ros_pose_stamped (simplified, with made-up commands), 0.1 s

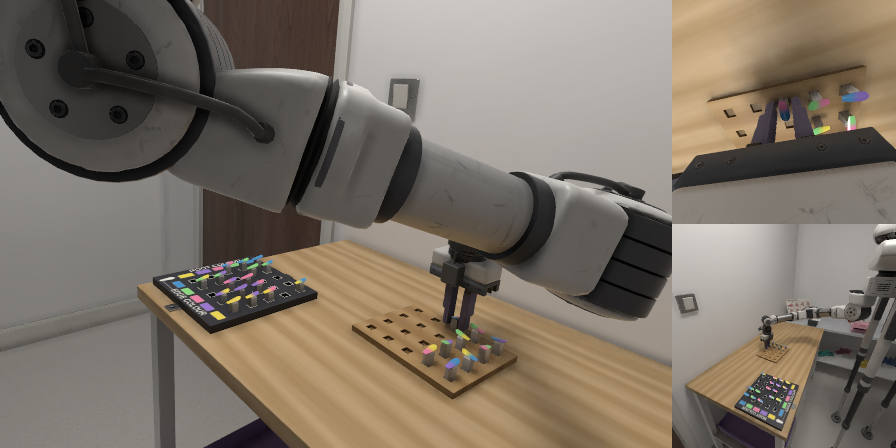R 793 89 32, 0 -1 -100, -2 -100 1, 22. Base. Camera 163 -272 382, 64 72 -27, 76 -64 9
pose: {position: {x: 0.7928, y: 0.0888, z: 0.0320}, orientation: {x: 1.000, y: -0.012, z: 0.002, w: 0.004}}
gripper: {position: 0.0216}
base: {forward: 0.0000, left: 0.0000, turn_left: 0.000}

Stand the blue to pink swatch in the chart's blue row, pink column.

pose: {position: {x: 0.7927, y: 0.0888, z: 0.0323}, orientation: {x: 1.000, y: -0.012, z: 0.002, w: 0.003}}
gripper: {position: 0.0086}
base: {forward: -0.0001, left: -0.0002, turn_left: 0.000}
